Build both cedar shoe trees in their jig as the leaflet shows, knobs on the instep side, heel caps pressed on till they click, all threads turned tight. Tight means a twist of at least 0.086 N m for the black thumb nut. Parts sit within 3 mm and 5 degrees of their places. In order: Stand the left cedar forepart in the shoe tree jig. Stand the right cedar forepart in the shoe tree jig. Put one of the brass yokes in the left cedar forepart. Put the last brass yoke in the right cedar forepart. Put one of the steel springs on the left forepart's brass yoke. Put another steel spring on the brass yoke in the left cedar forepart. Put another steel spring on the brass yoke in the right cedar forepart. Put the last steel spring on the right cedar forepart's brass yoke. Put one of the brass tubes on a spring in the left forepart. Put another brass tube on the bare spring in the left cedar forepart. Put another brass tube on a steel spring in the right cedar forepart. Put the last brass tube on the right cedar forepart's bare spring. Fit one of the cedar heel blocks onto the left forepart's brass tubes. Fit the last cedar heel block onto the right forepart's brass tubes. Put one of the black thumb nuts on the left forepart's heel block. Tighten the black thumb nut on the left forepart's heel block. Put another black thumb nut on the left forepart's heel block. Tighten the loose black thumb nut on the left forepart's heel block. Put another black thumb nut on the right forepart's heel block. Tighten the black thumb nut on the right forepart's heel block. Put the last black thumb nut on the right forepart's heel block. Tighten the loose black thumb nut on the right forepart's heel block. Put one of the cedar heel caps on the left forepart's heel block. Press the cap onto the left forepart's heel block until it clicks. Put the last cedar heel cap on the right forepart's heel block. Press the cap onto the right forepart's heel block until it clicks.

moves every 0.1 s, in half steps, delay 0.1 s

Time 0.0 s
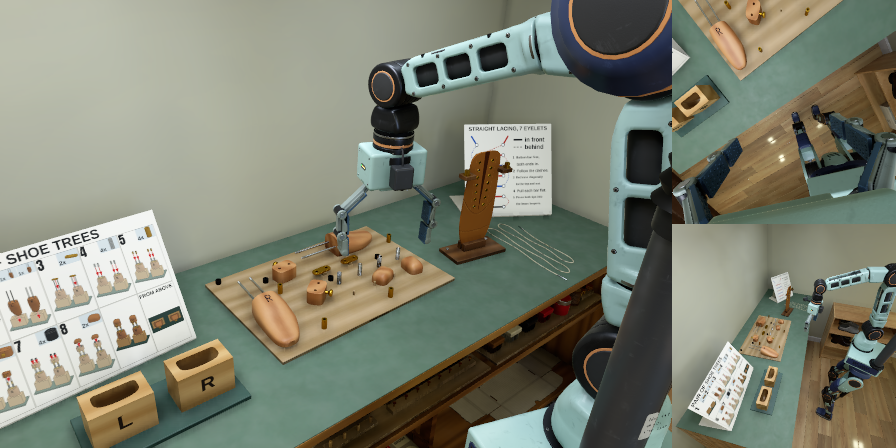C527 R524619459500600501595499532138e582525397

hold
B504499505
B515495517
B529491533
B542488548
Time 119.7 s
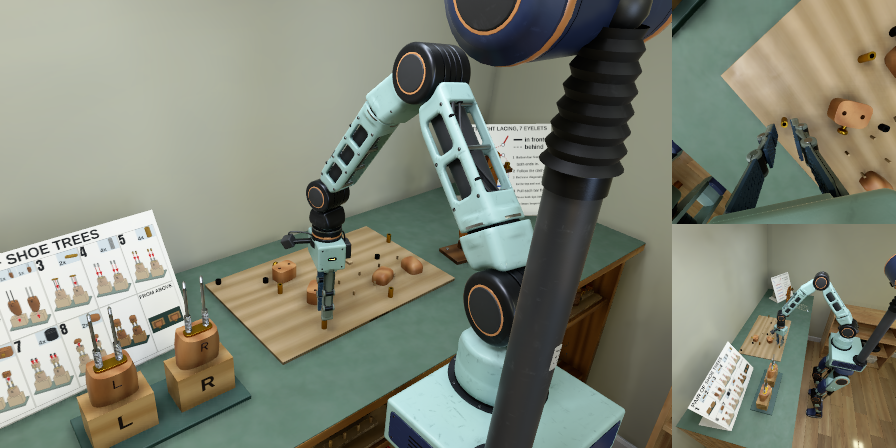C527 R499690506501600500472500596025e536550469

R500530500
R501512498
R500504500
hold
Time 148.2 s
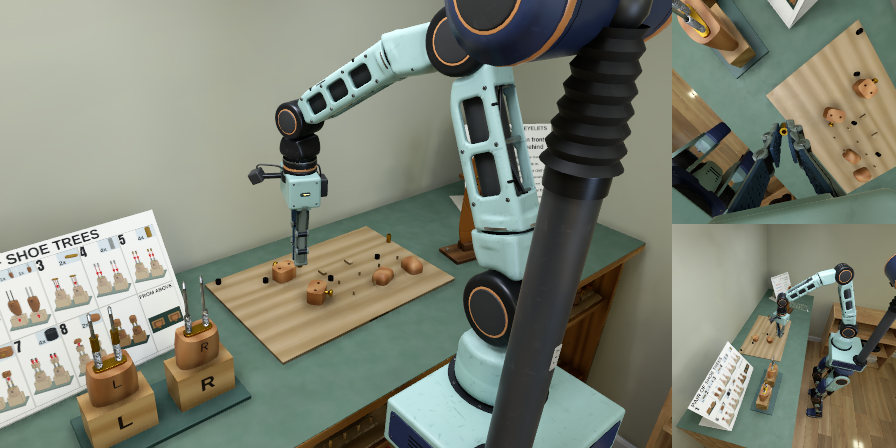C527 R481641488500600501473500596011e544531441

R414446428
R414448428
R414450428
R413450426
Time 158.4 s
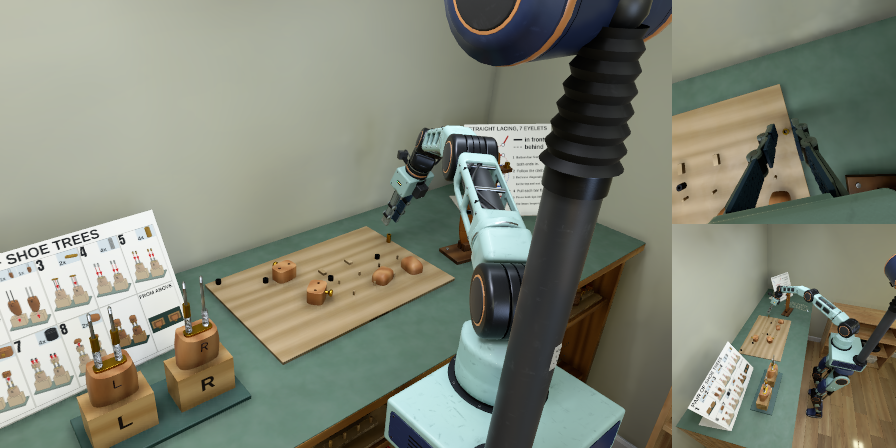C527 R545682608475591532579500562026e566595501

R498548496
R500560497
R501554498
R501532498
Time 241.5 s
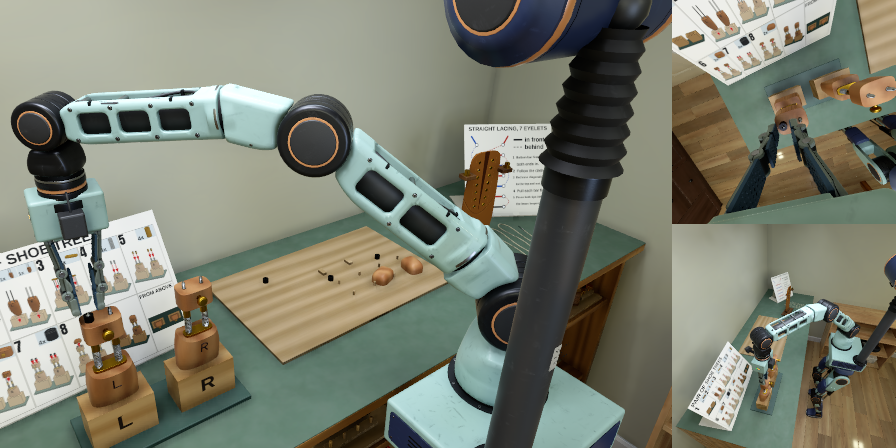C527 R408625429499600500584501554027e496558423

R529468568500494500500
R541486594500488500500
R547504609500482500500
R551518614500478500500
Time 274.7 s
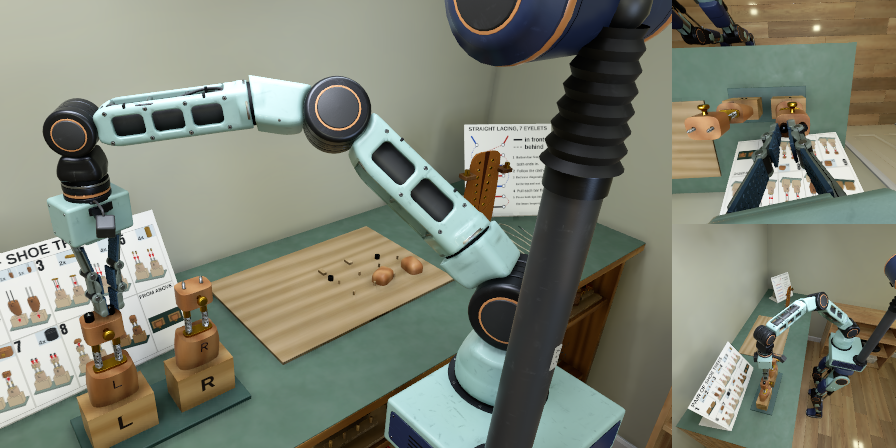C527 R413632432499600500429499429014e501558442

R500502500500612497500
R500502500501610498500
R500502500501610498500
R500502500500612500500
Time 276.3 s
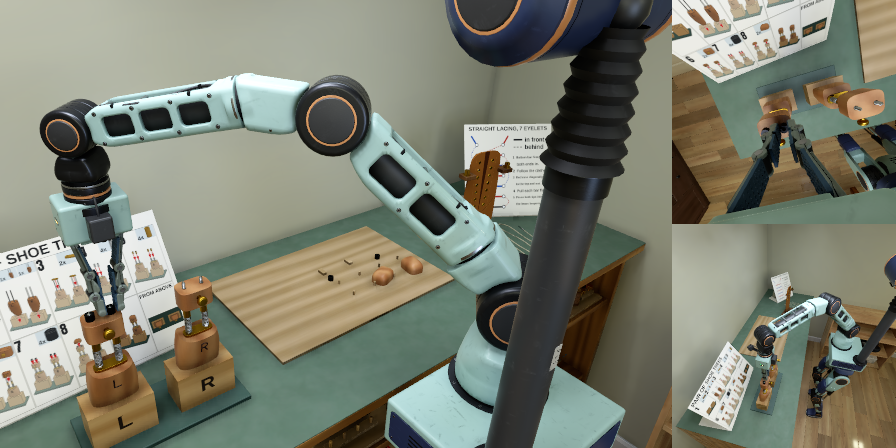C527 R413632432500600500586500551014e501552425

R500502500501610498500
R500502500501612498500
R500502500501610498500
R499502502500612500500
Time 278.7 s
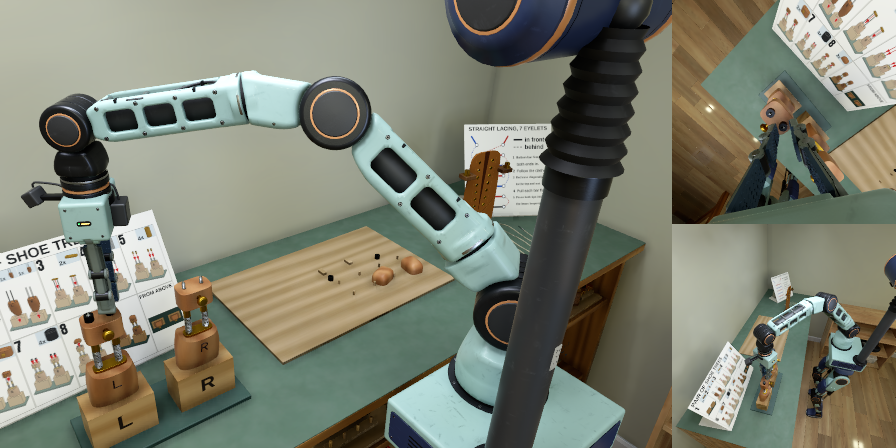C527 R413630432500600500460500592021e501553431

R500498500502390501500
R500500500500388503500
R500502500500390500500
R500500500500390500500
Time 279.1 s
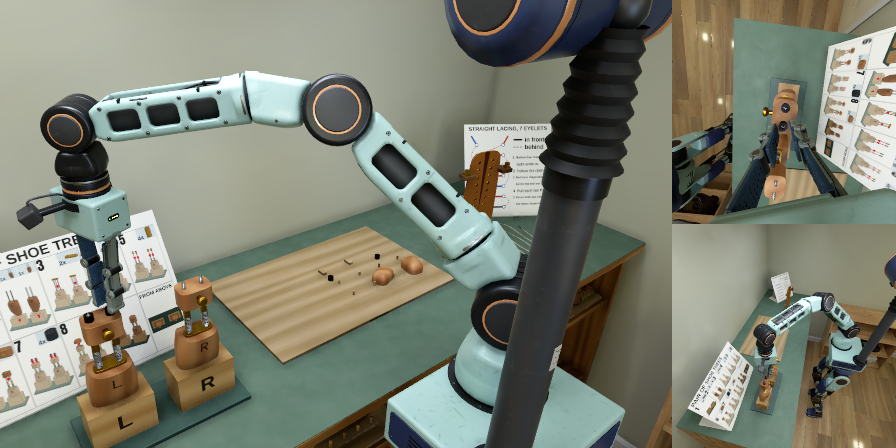C527 R413630432499600500409499541021e502554434

R500500500500388500500
R501500498500390500500
R500500500499390502500
R500502500499388502500
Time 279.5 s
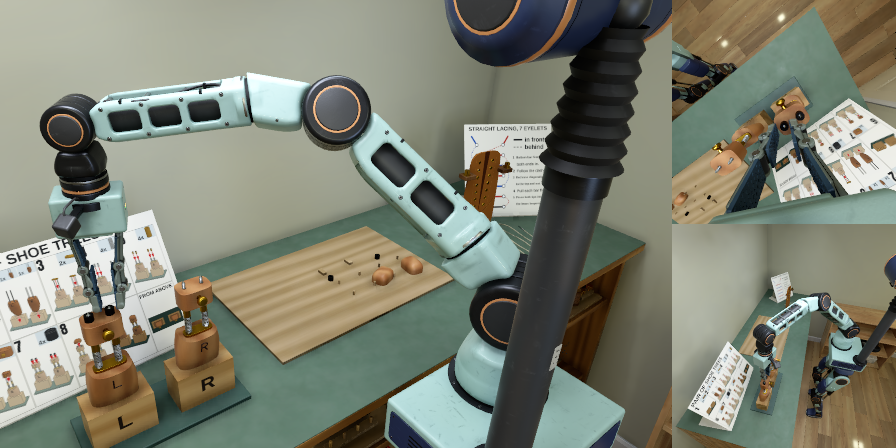C527 R413630432500600500409500460021e501556438

R500504500502388501500e497514525
R500508500502388501500
R500510500500396500479
R500506500500438500500
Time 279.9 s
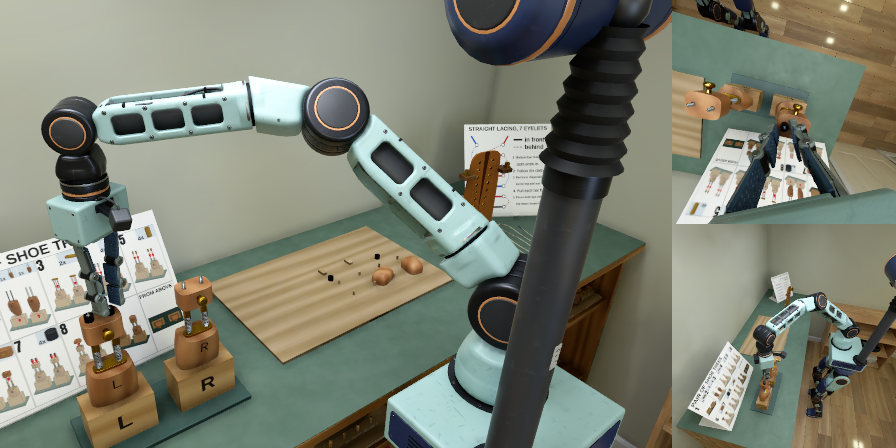C527 R413632432500600500478500403020e501560444

R500502500500478500500
R500500500500496500500
hold
hold
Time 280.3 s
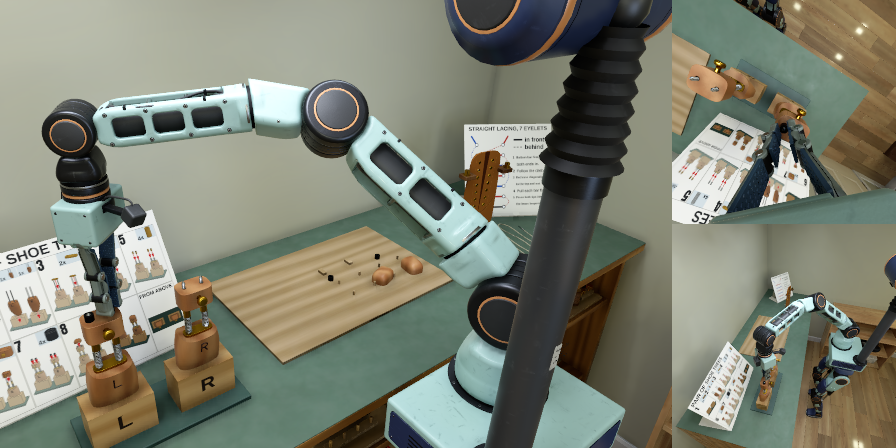C527 R413632432500600500488500401013e500560444

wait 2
R500500500500534500500
R500500500500568500500
R500500500500580500500
R500502500500580500500
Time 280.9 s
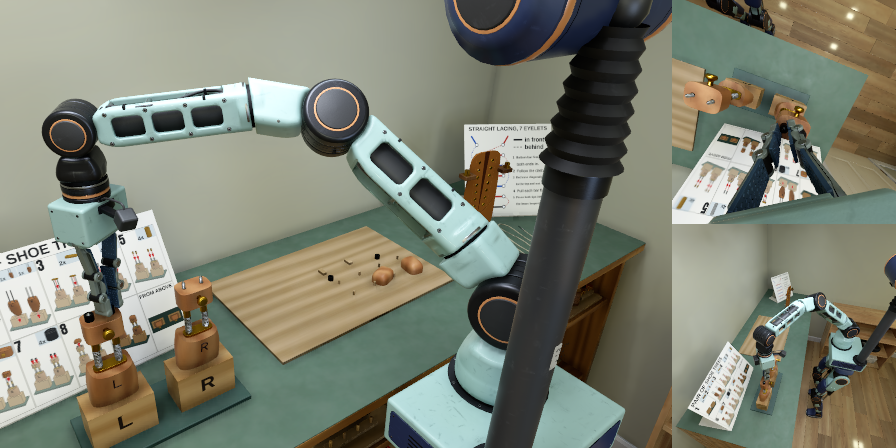C527 R413632432500600500456500410013e501559443

R500502500500580500500
R500502500498578499500
R500502500498580499500
R499502502500580500500
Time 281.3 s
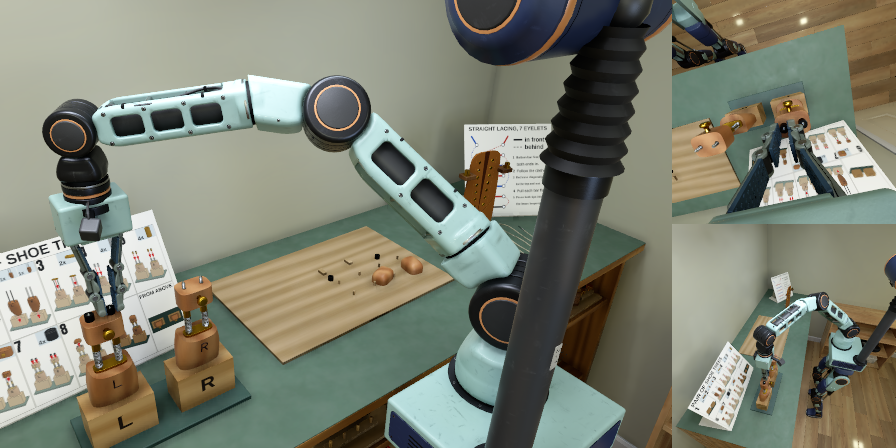C527 R413632432500600500417500445013e501557440

R500502500501580498500
R500502500501580498500
R500502500501580498500
R500502500500580500500
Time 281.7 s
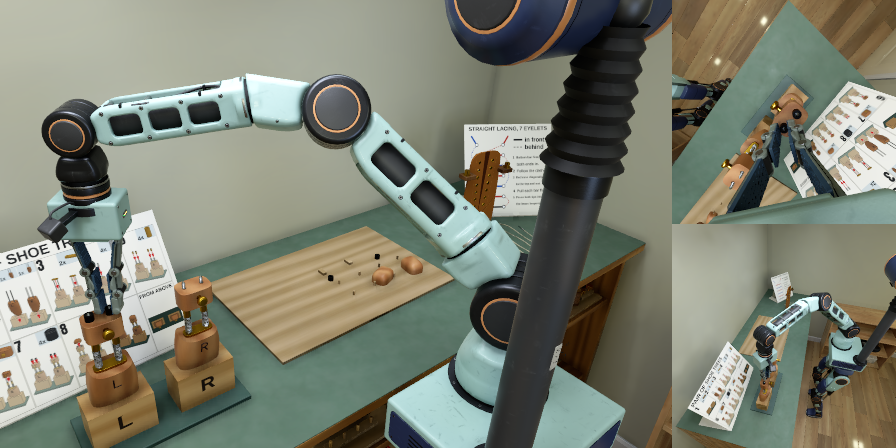C527 R413632432500600500400500510013e501555436

R499502502498582499500
R499502502498580499500
R500502500501580498500
R500502500501582498500
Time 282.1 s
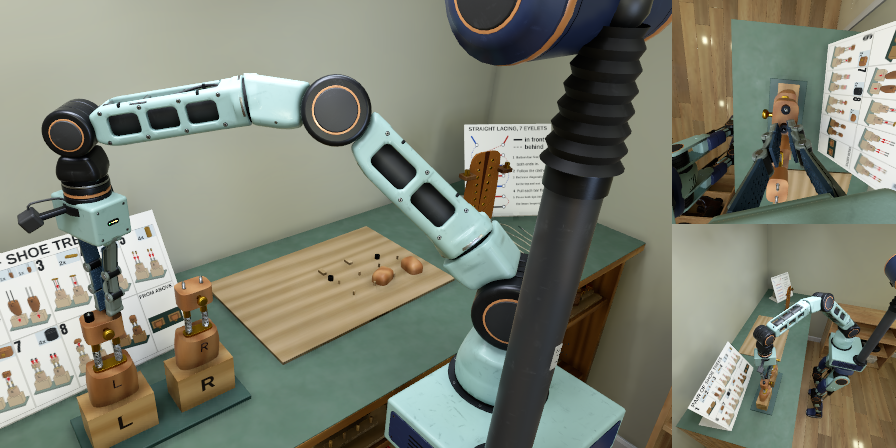C527 R413632432499600500424500565013e501554433

R500502500500580500500
R502502501498580499500
R500502500498580499500
R500502500500580497500
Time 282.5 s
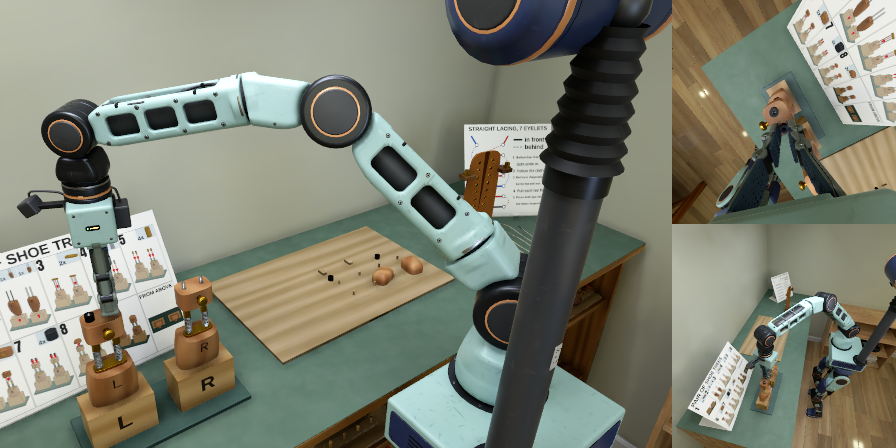C527 R413632432499600500476500597013e501553430

R500502500501580498500
R500502500500580500500
R500502500500578500500
R499502502500580500500
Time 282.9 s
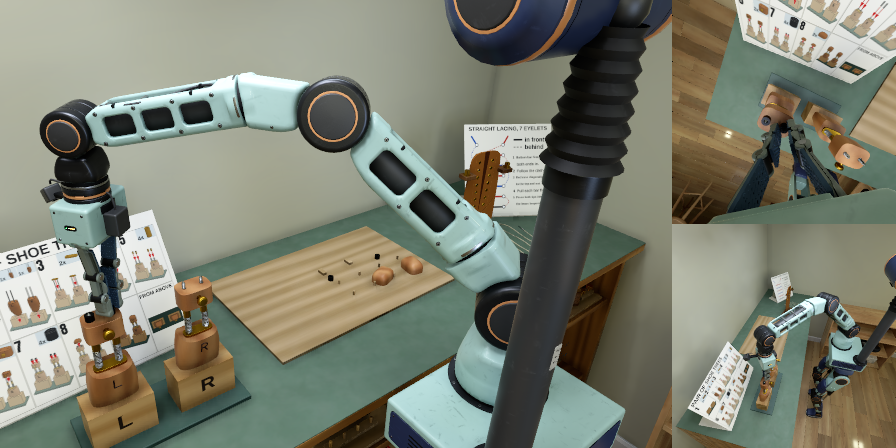C527 R413632432500600500536500593013e501552427

R499502502501580498500
R500502500501580498500
R500502500500580500500
R500502500500582500500
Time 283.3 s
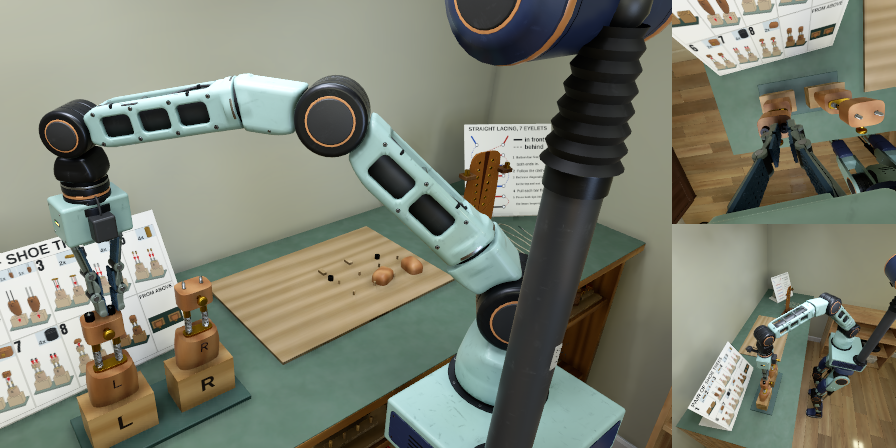C527 R413632432500600500583500556013e501552423

R500502500498580499500
R499502502498580499500
R500502500500582500500
R500502500501578498500
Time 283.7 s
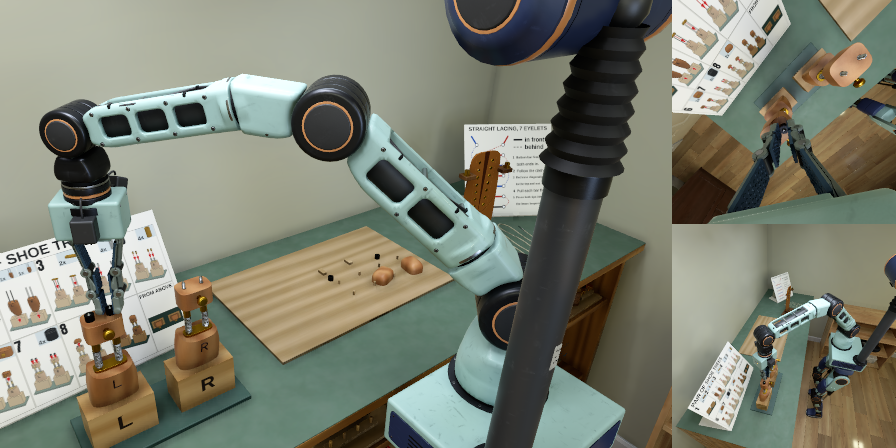C527 R413632432500600500600500507013e500552421

R500500500500486500500
hold
hold
hold
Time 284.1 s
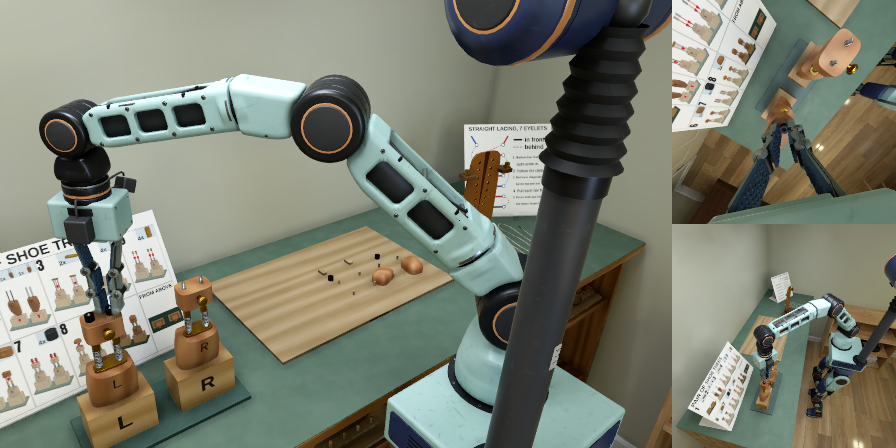C527 R413632432500600500600500497013e500552421

hold
R500500500500506500500
R500500500500512500500
R500500500500514500500
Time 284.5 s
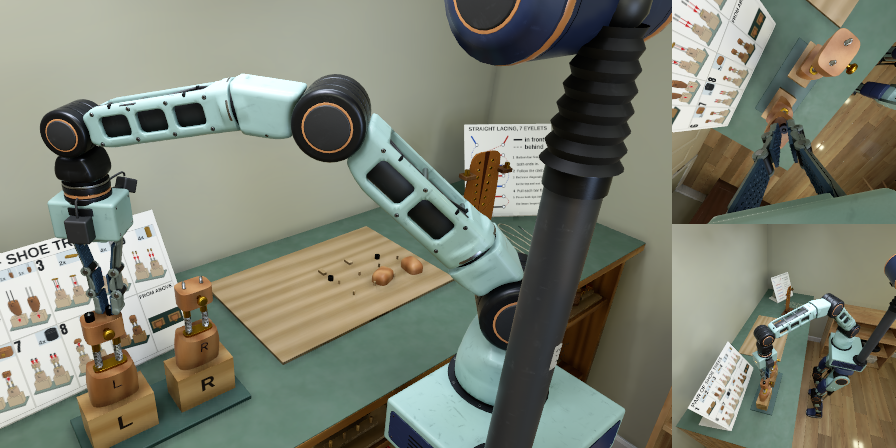C527 R413632432500600500600500493013e500552421

R500500500500512500500
R500500500500508500500
hold
hold
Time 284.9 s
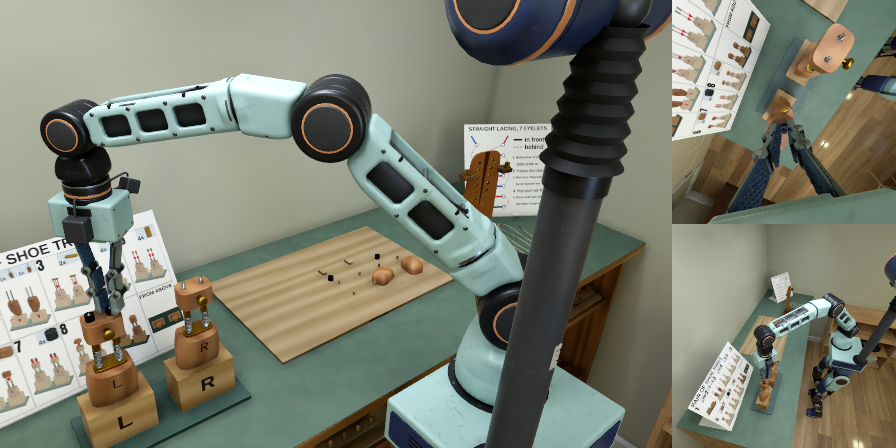C527 R413632432500600500599500488013e500552420

R500500500500502500510
R500500500500502500508
hold
hold
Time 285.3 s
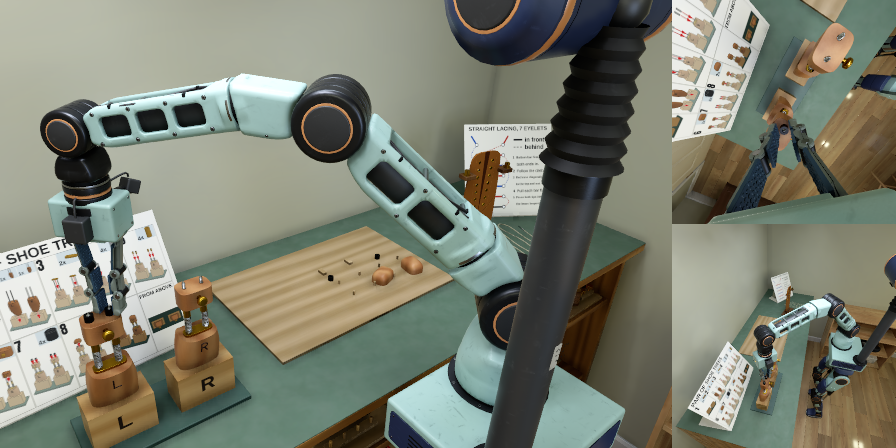C527 R413632432500600500599500487021e500552420

R500494500
R500482500
R504466505500500500506
R511452515500498500500
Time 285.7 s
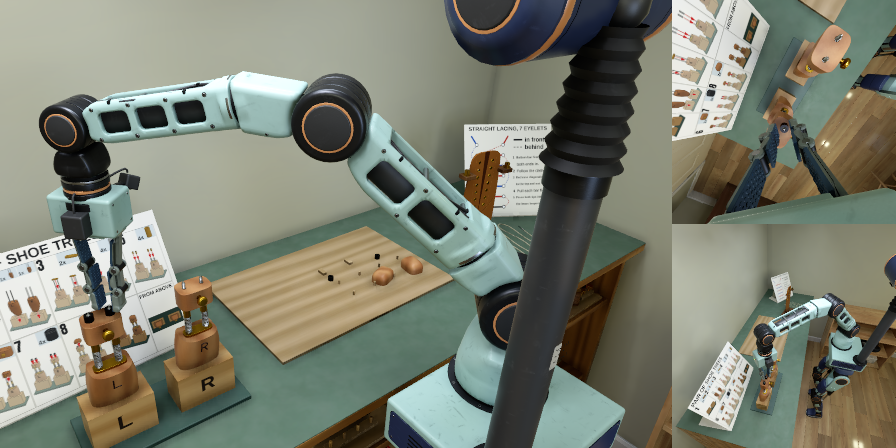C527 R413629432500600500599500487021e500552420

R525452538500496500500
R546468563500492500500
R562486585500486500500
R573502597500480500500
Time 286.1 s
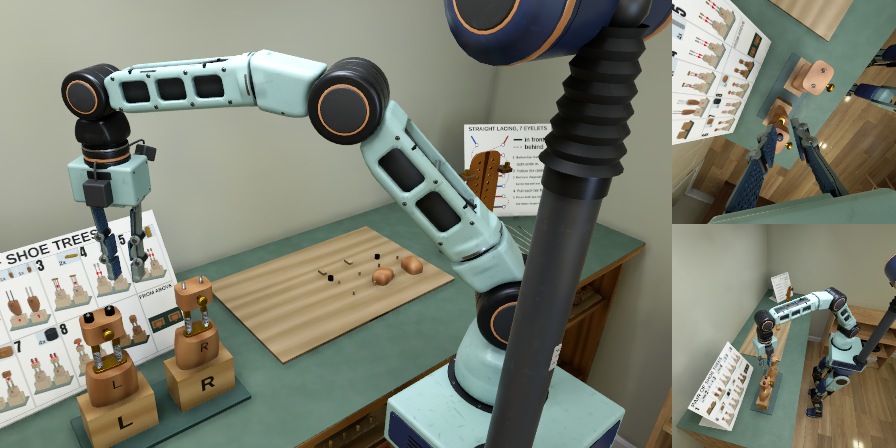C527 R423621445499600500600501493027e508545425

R573514603500474500500
R572522602501468498500
R571528599501462498500
R571534599501460498500
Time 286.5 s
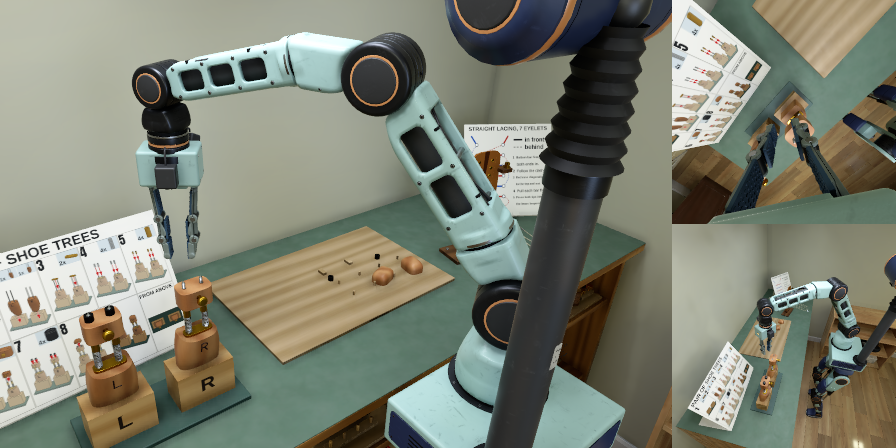C527 R439625468500600499599500517027e518539433

R573538600500458500500
R571542599500458500500
R568544597503460500500
R568548594503460500500
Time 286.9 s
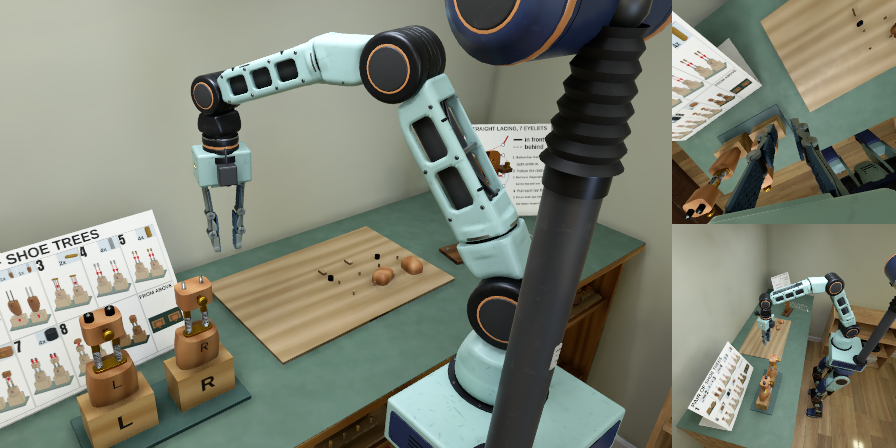C527 R454634489500600499589500546027e524539442

R569552595501458498500
R568552594500458500500
R566554593502458501500
R566556593502458501500
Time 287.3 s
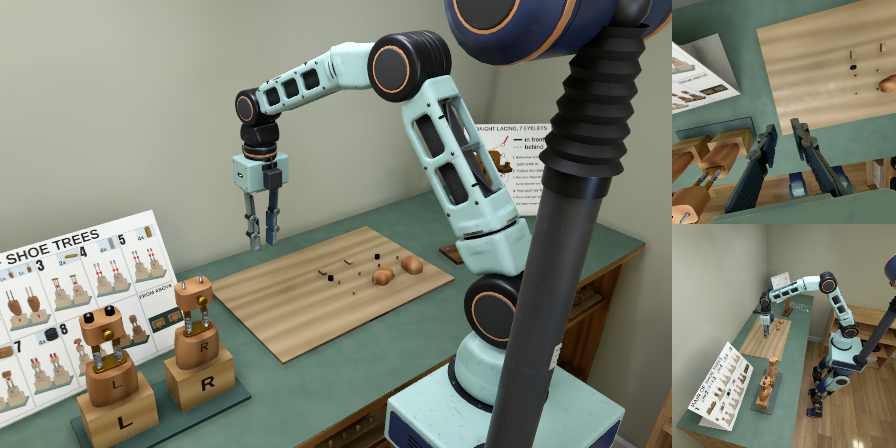C527 R469646510500600499569500572027e528543454

R566558593502460501500
R565558591502460501500
R566560590503462500500
R567562591503464500500
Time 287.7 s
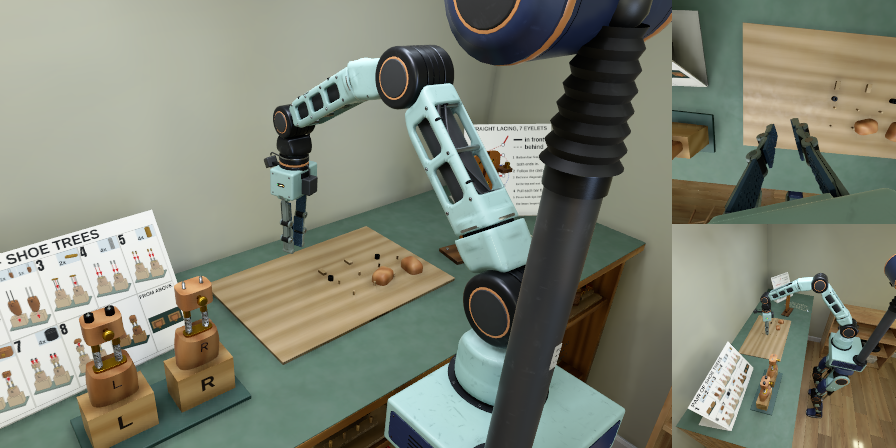C527 R482657528500600499547501588027e531548464

R562562588502472501500
R562566588502478501500
R555564577503484500500
R544558562503492500500
